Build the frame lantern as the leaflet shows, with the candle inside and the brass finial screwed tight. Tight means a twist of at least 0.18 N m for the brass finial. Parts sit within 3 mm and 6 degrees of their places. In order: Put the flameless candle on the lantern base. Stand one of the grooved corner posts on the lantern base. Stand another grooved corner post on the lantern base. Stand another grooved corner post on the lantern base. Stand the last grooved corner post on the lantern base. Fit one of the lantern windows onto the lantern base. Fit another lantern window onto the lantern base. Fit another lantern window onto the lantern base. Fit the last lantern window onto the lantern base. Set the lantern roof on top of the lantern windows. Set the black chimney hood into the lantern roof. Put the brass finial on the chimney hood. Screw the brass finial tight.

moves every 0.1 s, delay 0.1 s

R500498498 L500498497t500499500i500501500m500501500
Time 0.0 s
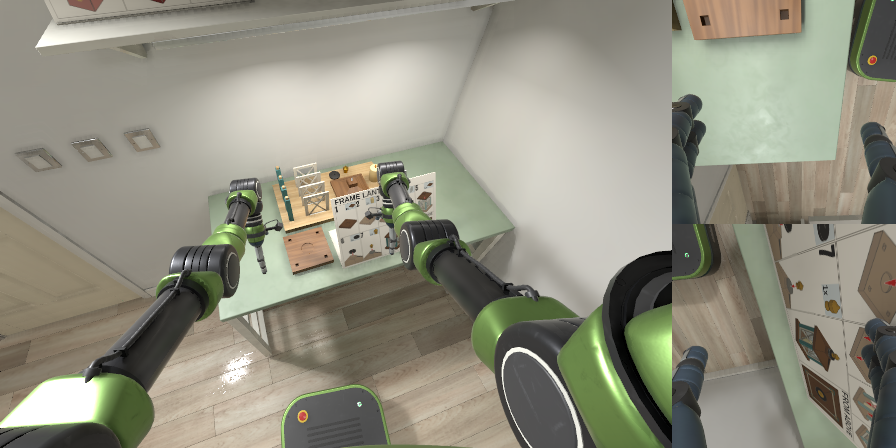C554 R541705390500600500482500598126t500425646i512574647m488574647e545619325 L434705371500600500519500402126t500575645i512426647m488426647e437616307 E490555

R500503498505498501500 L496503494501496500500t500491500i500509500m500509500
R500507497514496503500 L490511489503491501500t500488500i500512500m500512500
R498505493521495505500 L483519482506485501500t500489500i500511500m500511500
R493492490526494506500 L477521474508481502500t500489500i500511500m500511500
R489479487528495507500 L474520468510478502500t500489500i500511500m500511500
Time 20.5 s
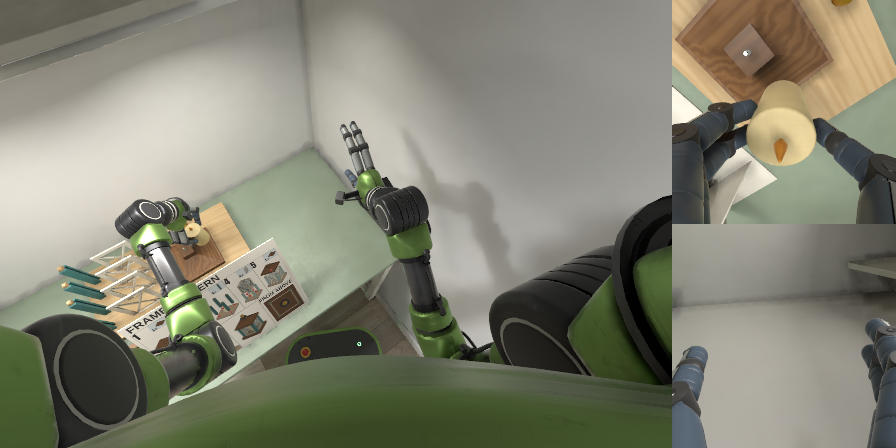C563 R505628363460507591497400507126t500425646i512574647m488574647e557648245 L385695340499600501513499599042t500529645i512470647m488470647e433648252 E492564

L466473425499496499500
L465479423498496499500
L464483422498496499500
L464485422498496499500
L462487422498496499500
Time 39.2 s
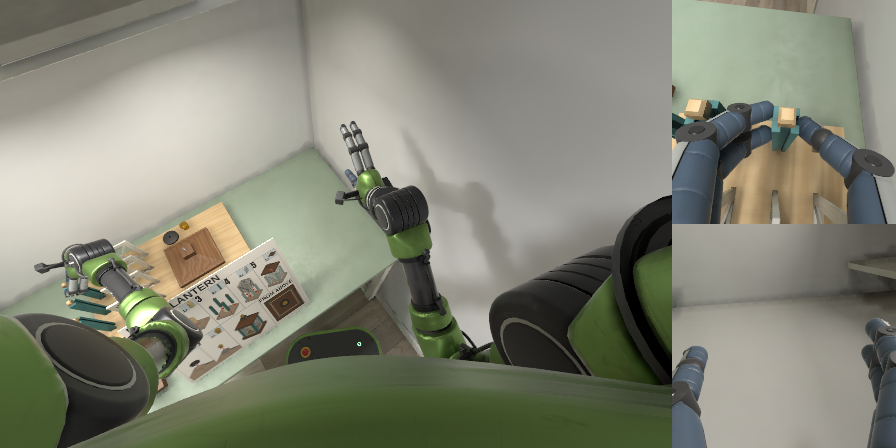C563 R505628364460508591497400507126t500425646i512574647m488574647e557648245 L304701300442570458441500581016t500517645i512484646m488484647e415643260 E492564

L501497499t500488495
L501488499
L501476499500502500500m500511496
L500463497499508500500
L499454494498517499500
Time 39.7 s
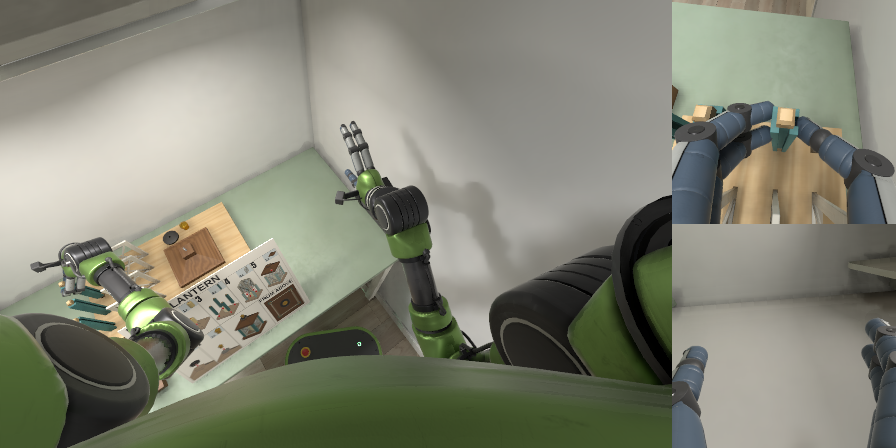C563 R505628364460508591497400507126t500425646i512574647m488574647e557648245 L304697299442570458442500582014t500516645i512484646m488484646e416644259 E492564

L498454490496527498500
L498459487495536498500
L497463485495542498500
L496467483495549499500
L497470481494555499500
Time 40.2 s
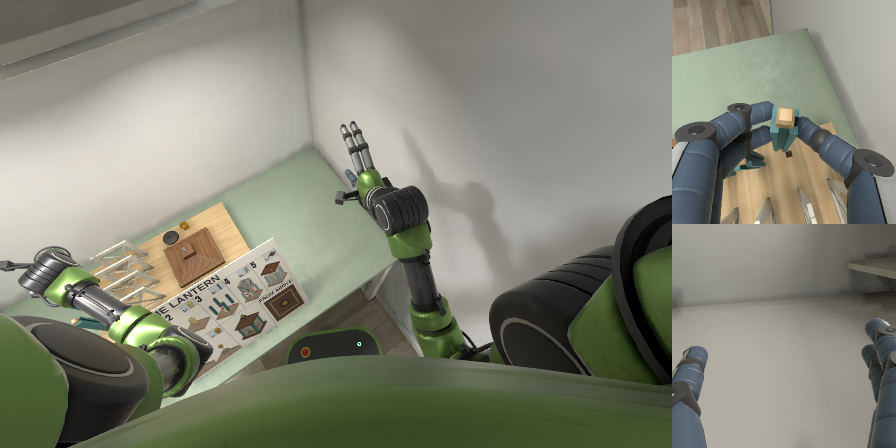C563 R505628364460507591497400507126t500425646i512574647m488574647e557648245 L303681296432570480478507597014t500516645i512484646m488484646e421646252 E492564

L498475477493560500500
L500481474493562500500
L501490471492563501500
L501501469490563503500
L499512467488562506500
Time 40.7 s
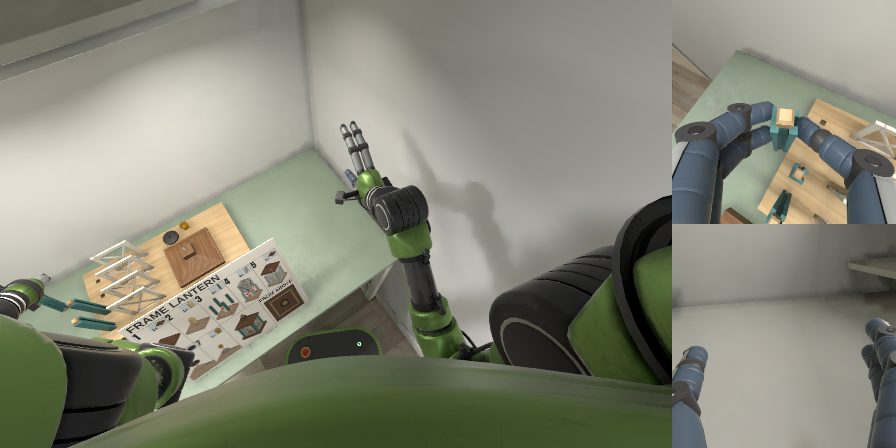C563 R505628364460508591497400507126t500425646i512574647m488574647e557648245 L302674288435571527554518582014t500516645i512484646m488484646e415645246 E492564

L498522467487561510500
L496528467487560513500
L497531468489559515500
L500529467492560516500
L505526465494560514500
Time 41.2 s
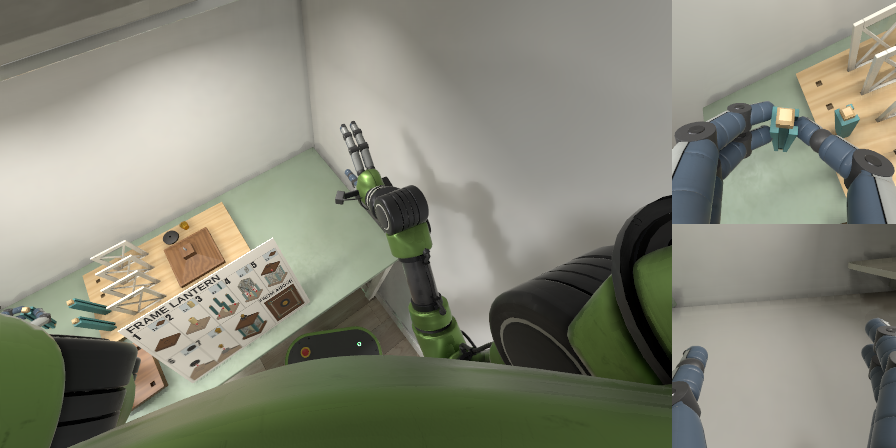C563 R505628364460508591497400507126t500425646i512574647m488574647e557648245 L301684276460570560591540514014t500516645i512484646m488484646e395637241 E492564

L511517463495562511500
L516508461495562507500
L521498461494563503500
L523491460493563500500
L524484461492563498500
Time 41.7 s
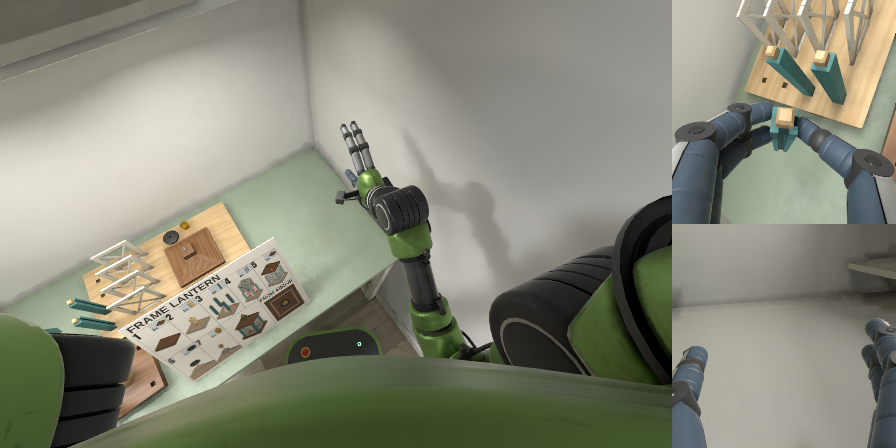C563 R505628364460507591497400507126t500425646i512574647m488574647e557648245 L307690262508572569565549442014t500516645i512484646m488484646e377622238 E492564

L523478462491562496500
L523473464490562494500
L523470466489562492500
L524468467487562491500
L529467469485560491500
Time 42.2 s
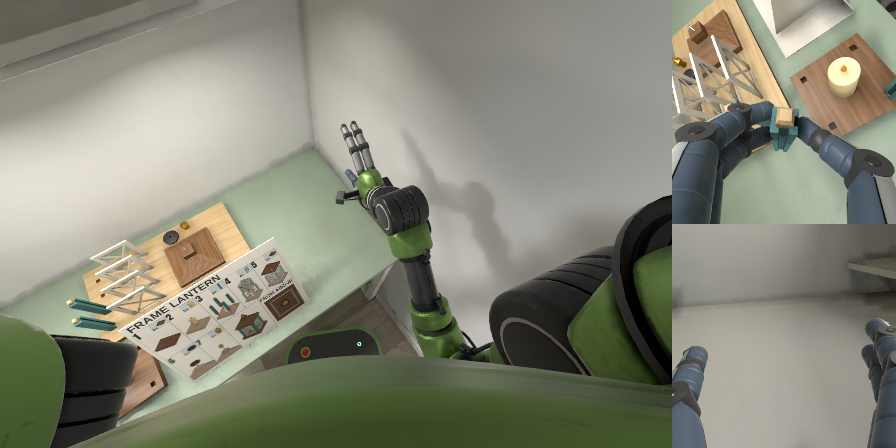C563 R505628364460508592497400507126t500425646i512574647m488574647e557648245 L317681247558575531501538407014t500516645i512484646m488484646e368613242 E492564

L540468472482557492500
L553470475481552494500
L569479480480543496500
L580490485481534499500
L584510492484525502500
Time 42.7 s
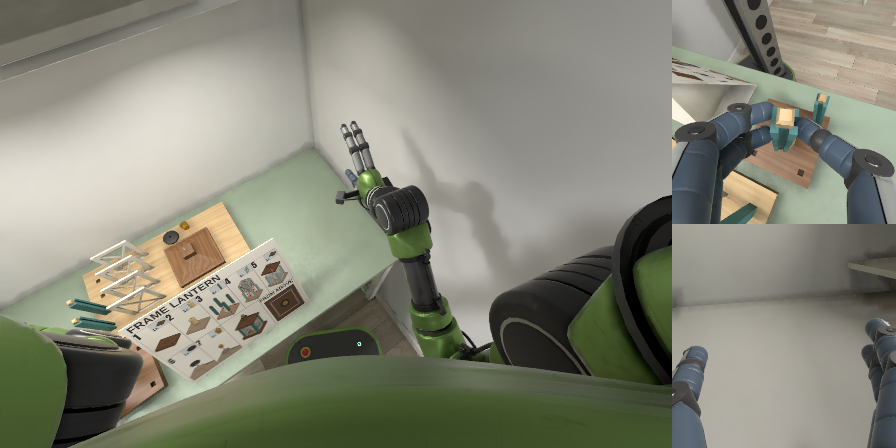C563 R505628364460508592497400507126t500425646i512574647m488574647e557648245 L335671235565569468440520422014t500516645i512484646m488484646e390633250 E492564

L579530498488518505500
L565548503492514508500
L549557506496511509500
L532552506498508508500
L520540505500506506500
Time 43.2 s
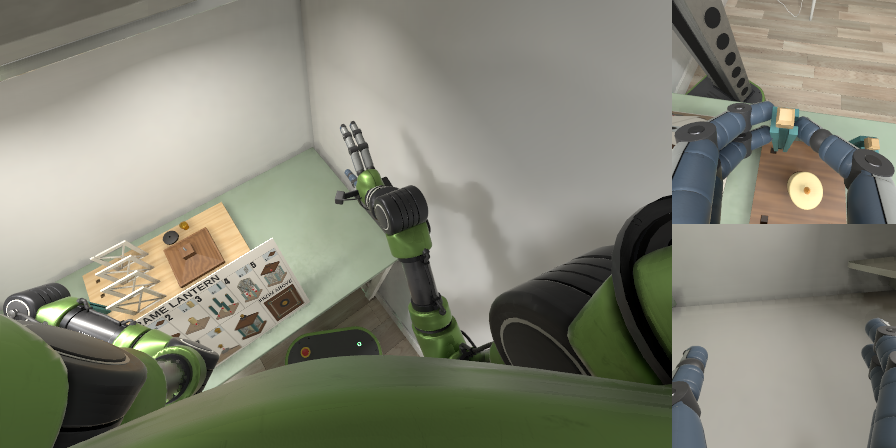C563 R505628364460508592497400507126t500425646i512574647m488574647e556648245 L360685235549567444422504437014t500516645i512484646m488484646e425648247 E492564

L510525503
hold
hold
L501501499501500501500
hold
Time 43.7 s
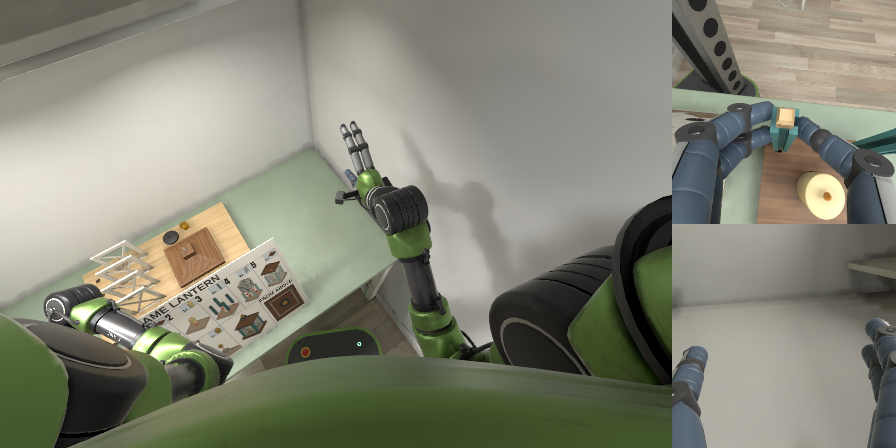C563 R505628364460508591497400507126t500425646i512574647m488574647e557648245 L363693236544569442420500440014t500516645i512484646m488484646e432649245 E492564

hold
L501505499501499500500
L500510499502498499500
L500514499
L500514499502498499500
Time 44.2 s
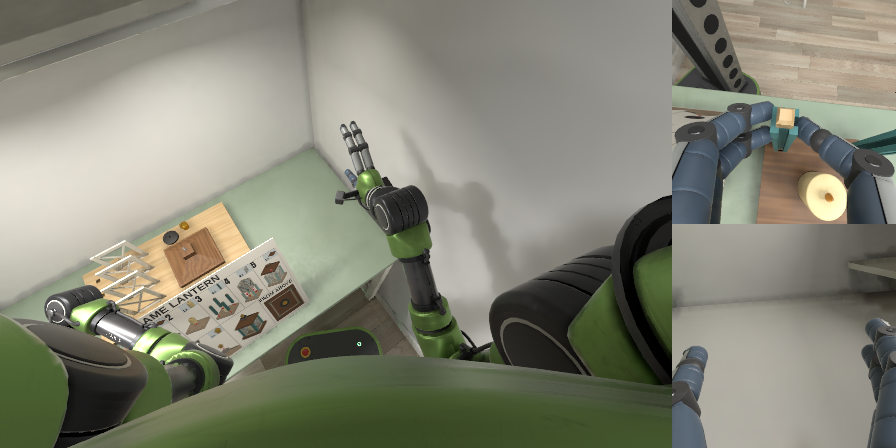C563 R505628364460508591497400507126t500425646i512574647m488574647e557648245 L363695236544570444421501439014t500516645i512484646m488484646e432649245 E492564

L500513499
L501512499
L501509499
hold
Lt500490497i500510497
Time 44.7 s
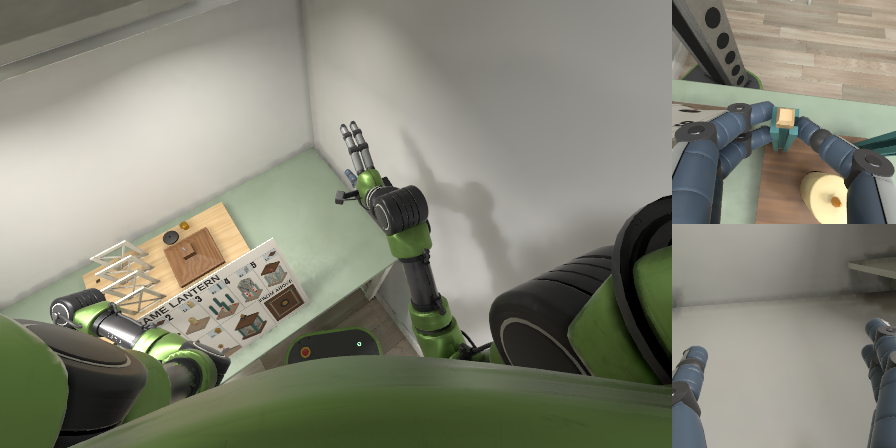C563 R505628364460508591497400507126t500425646i512574647m488574647e557648245 L363700236546570445421503438014t500516645i512484646m488484646e431649245 E492564

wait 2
L501500499t500495498i500505498m500506498
L501499499t500499500i500499500m500499500
Lt500501500i500498500m500498500
L501497499t500502500i500497500m500497500
L501488499t500504500i500497500m500497500
L500478499t500506500i500495500m500495500
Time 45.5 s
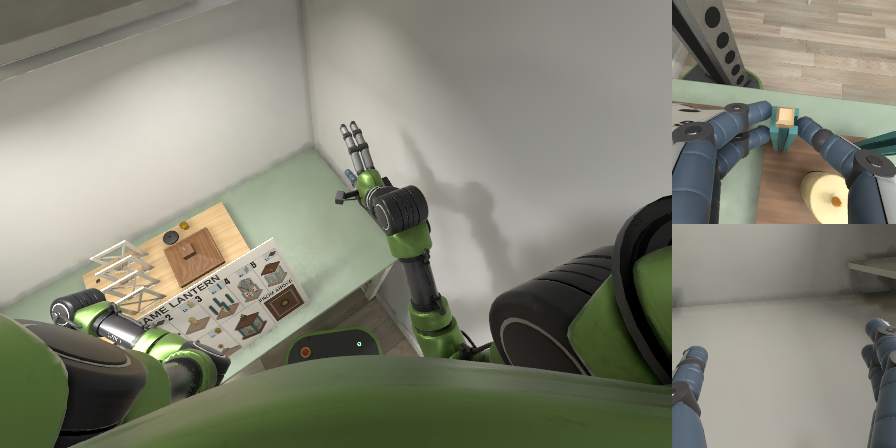C563 R505628364460508591497400507126t500425646i512574647m488574647e557648245 L363700236545570445421503438019t500518645i512482646m488482647e431649245 E492564

L496472503m500495500
L489471510501501501500i500497500
L475476523502501502500i500498500
L461483536504501504500t500501500
L450489547505501505500
